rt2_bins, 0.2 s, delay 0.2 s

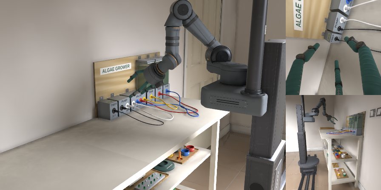R 591 42 1052, 80 -4 -61, -35 -85 -40, 100. Base. Camera -342 1322 1414, 55 -80 -24, -83 -56 -1

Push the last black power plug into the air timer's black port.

1 128 128 128 128 128 128 56 128 128 128
